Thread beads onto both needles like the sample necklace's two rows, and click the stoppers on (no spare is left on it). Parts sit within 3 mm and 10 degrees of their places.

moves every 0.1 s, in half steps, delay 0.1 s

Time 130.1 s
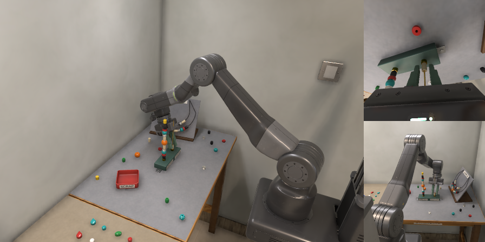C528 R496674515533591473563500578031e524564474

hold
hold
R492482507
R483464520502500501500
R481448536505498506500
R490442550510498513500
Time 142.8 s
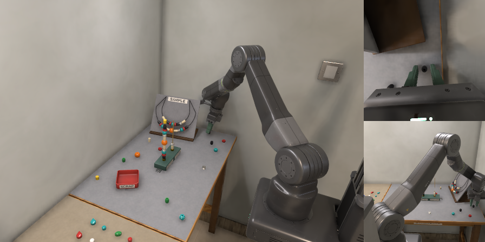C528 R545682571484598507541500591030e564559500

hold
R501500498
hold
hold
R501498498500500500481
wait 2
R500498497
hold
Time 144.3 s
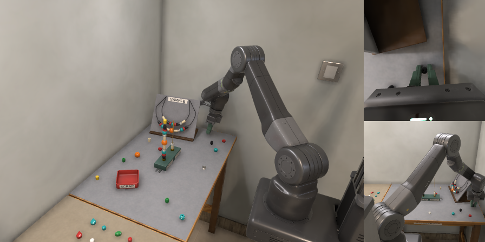C528 R545681570484598507541500591014e564559500

R464430435
R454428425
R449430424
R445432426
R443432427
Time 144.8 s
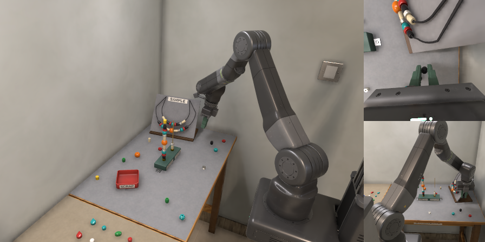C528 R534664552484598508541500591014e561543485

R439432429
R437432430
R433434432
R431434435
R428436436
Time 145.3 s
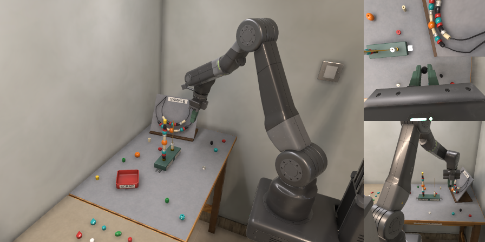C528 R517646534484598507541500591014e559531466

R427440437
R427450440
R431462445
R447478455
R465492466
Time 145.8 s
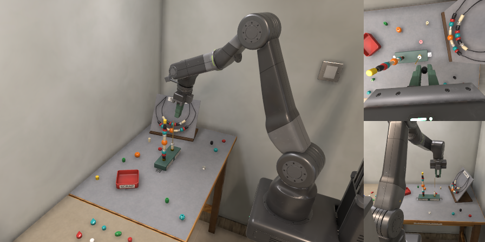C528 R498633519484598507541500591014e556526453

R483500482
hold
hold
R503498500
hold
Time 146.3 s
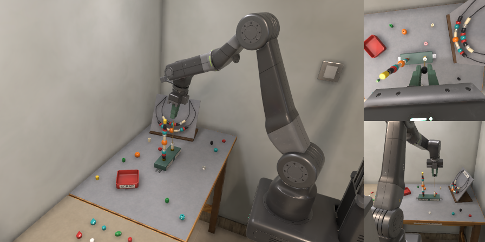C528 R495633516484598507541500591014e554526451

hold
R501502498
R501506498
R500512497
R501514498
R501516498
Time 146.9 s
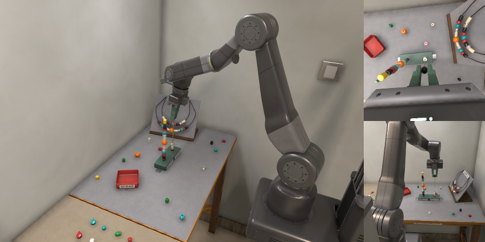C528 R494635516484598507541500591014e554527451

R501520498
R501536498
R501554498
R501562498
R501558498
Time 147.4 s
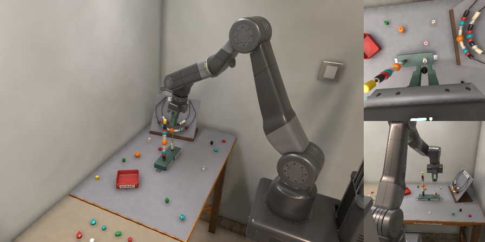C528 R494645516484598507541500591014e550530454

R502548497
R501538498
R501528498
R501520498
hold
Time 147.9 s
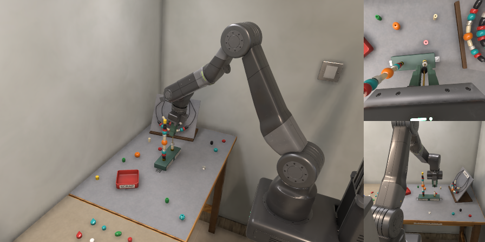C528 R494657516484598507541500591014e545534458

R501500498
hold
hold
R501498498500500500520
hold
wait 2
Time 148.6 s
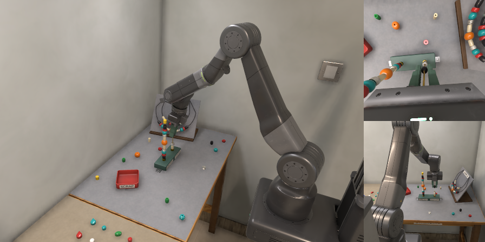C528 R494657516484598507541500591027e544535459

hold
hold
hold
hold
R486492505500502497500
R473488512496508495500
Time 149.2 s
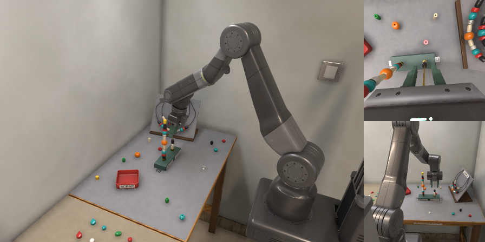C528 R494657516484598507541500591034e544535459

R465492516494518488500
R467498517492526484500
R468504516489530482500
R474510515488532483500
R479514512486532485500
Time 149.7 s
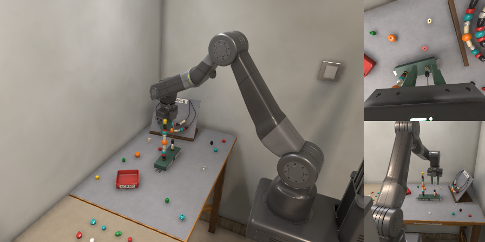C528 R485657520498600501559500581034e537542462

R483516510485532484500
R486520509485532484500
R487524508484530485500
R491524506482530487500
R492526504481532488500
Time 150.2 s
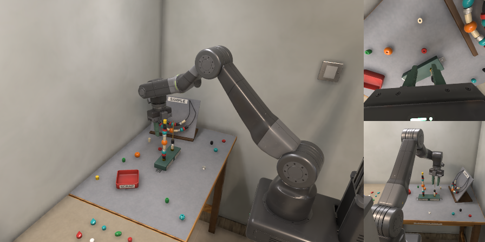C528 R481662523511598486580500560034e528556470

R495530504480532490500
R499532502482530491500
R503532500482530491500
R501532498483526492500
R501530498486520495500
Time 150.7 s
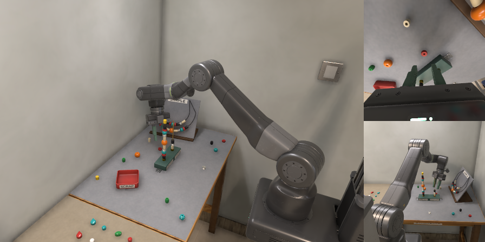C528 R480671524513593465594500535034e523571479

R502524497491514498500
R502512497
hold
hold
hold
R501512498
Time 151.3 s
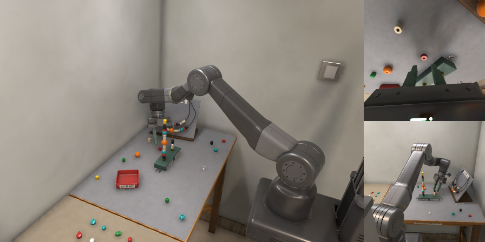C528 R480675524511591459596500528034e523577483

R500528500
R501534498
R501530498
R501522498
R501514498
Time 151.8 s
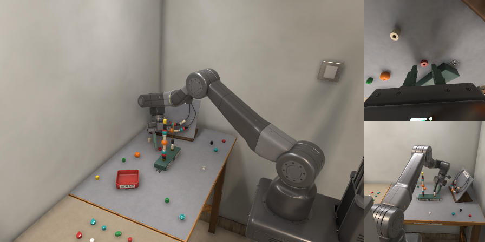C528 R480682524512591459596500528034e522581484

hold
R501500498
hold
hold
R501498498500500500482
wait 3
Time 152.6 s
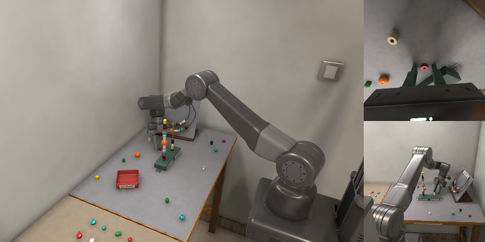C528 R480684524511591459596500528034e521582484

hold
hold
hold
R500498497500500500496
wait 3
R502476497500498500500
R504452498500494500500
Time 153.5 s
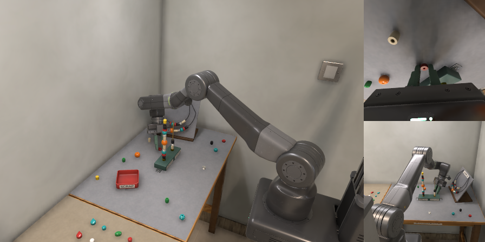C528 R480684524511591459596500528020e521582484

R504426498500482500500
R504414498500470500500
R505412496500464500500
R509420494500462500500
R511426496500462500500
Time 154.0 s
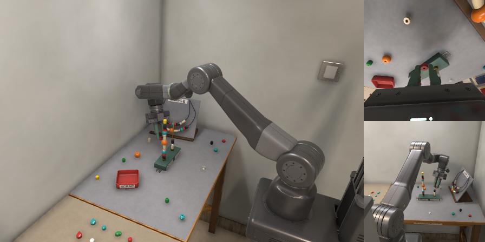C528 R481666524519591462589501546020e523573480

R512430494500462500500
R514432491500462500500
R518432489501462498500
R525432486501462498500
R530432483500462500500
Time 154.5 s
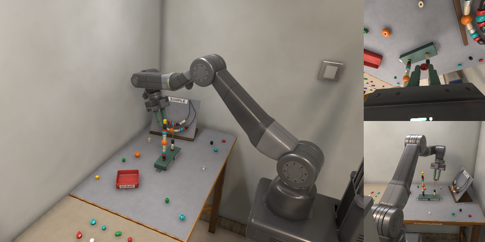C528 R484647523531591471568500574020e524563474

R538436476500464500500
R543446470500470500500
R540468470500478500500
R534488475500486500500
R521498486
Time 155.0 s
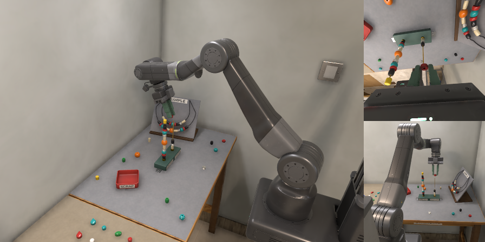C528 R494633517537591482543500590020e532548464

hold
hold
hold
R500502497
R498506499
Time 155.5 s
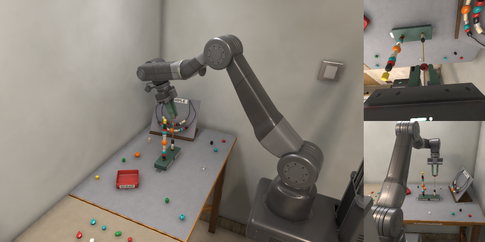C528 R496633515538591482541500591020e533545463

R498510499
R501512498
R502516497
R501522498
R501538498
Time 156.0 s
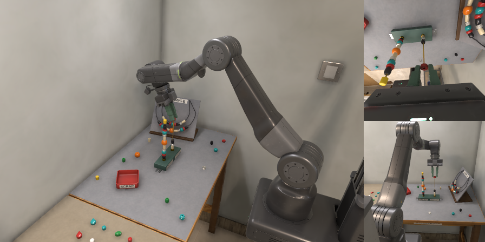C528 R496636515538591482541500591020e532547463

R501554498
R501566498
R501568498500498500500
R501562498
R501550498
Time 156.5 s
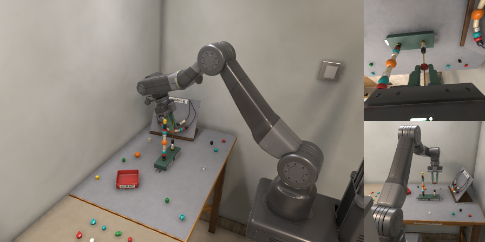C528 R496651515538591482541501591020e528552466

R501538498
R501526498
R501516498
R501508498
hold
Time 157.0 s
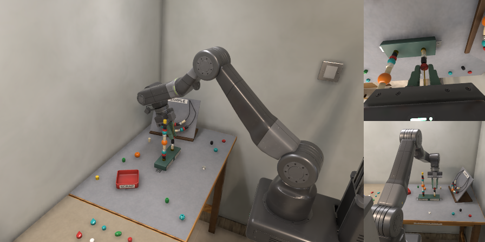C528 R496661515538591483540501591020e526557468

R501500498
hold
hold
R501498498500500500515
hold
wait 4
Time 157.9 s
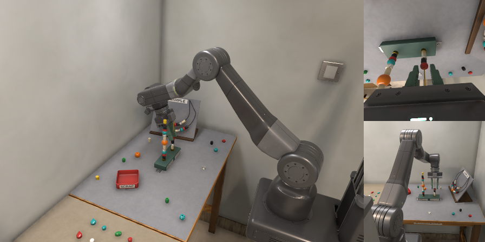C528 R496661515538591483540501591035e525557468

hold
hold
R506478495
R513456492502500501500
R528434489504500505500
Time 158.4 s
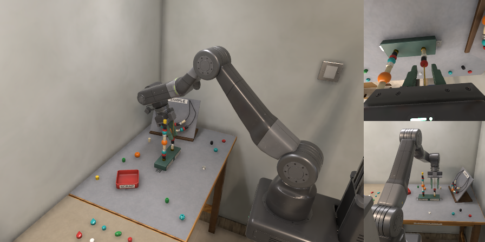C528 R496659515538591483540501591035e526556468

R542426487504500508500
R555436487504500511500
R564458488506502512500
R575490494506500515500
R584516498507500518500
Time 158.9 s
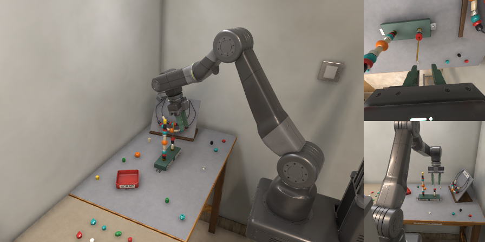C528 R510644512529595487541500591035e540539461

R586540505508500519500
R584552511510500520500
R580560517510500520500
R578562523510500520500
R576564529510500517500
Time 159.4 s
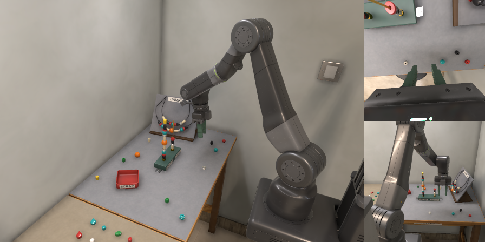C528 R532657516512599494541501591035e553532462

R573562533508500516500
R563558535506500512500
R555550534506500509500
R538542526
R522532514
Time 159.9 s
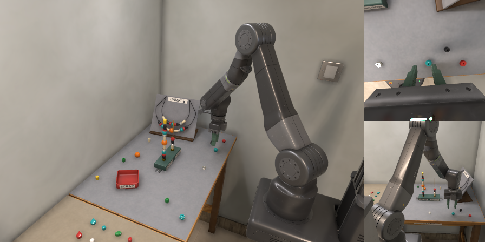C528 R548673525500600500540501591035e560536475

R509516504
R503504500
hold
hold
R500512497
R500526497
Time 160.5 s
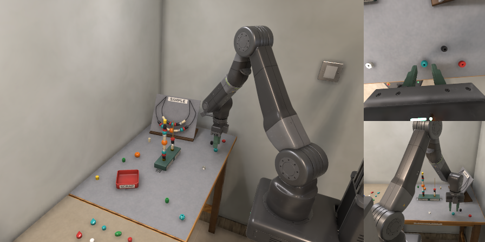C528 R550676526500600500540500591035e560539479

R500532497
R500528497
R501520498
R501514498
hold
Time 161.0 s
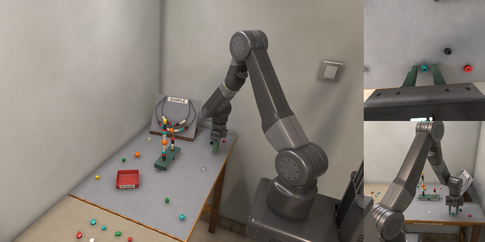C528 R550683526500600500540500591035e557543483

hold
hold
R500498497500500500482
hold
hold
R501498498
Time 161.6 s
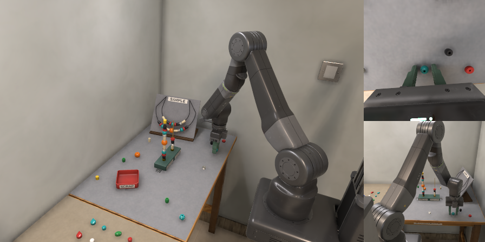C528 R550684526500600500540500591029e557544483

hold
hold
R501498498500500500496
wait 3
R494478495
R483456492
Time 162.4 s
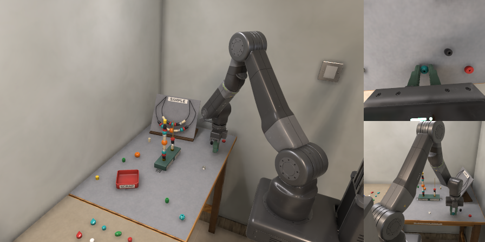C528 R550684526500600499540501591020e557544483

R463434489
R445422486
R432416484
R428418483
R425422483
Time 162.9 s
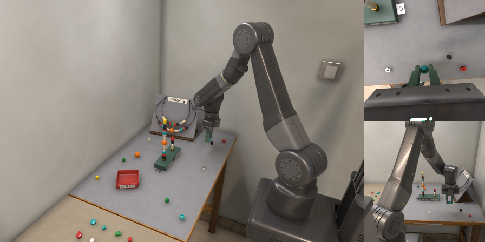C528 R537665523500600500540500591020e557535471

R425422483
R424422485
R422424484
R419426484
R418430483
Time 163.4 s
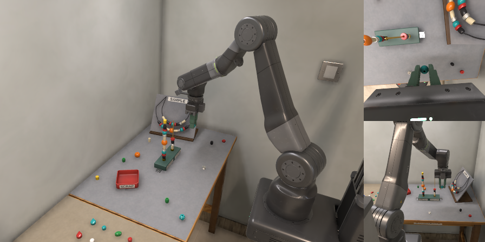C528 R516645519500600500540500591020e555529459

R419440484
R425454483
R440474487
R457490490
R479500494
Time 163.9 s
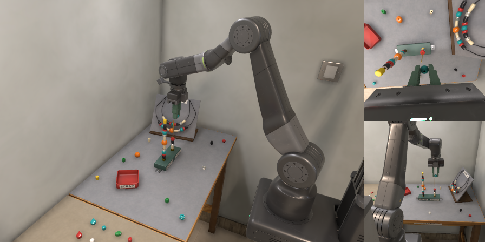C528 R497633516500600500540500591020e550530454

R494500498
hold
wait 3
R501502498
R501508498
R501512498
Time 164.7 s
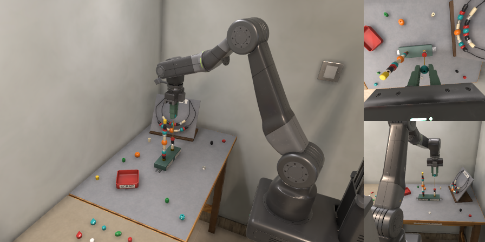C528 R495634515500600500540500591020e548531454

R501514498
R501516498
R501522498
R501538498
R501552498
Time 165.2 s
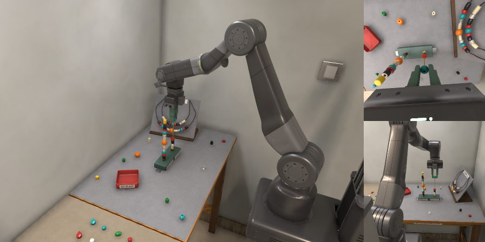C528 R495638516500600500540500591020e547532456

R501558498502500501500
R501558498
R500548497
R500538497
R502526497
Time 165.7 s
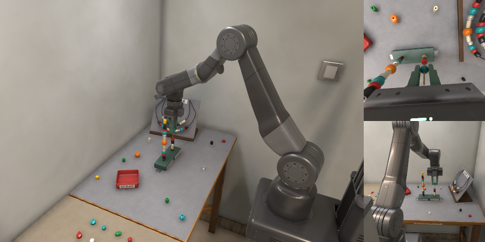C528 R495653516500600500540500591020e542537459

R501518498
R501508498
hold
hold
hold
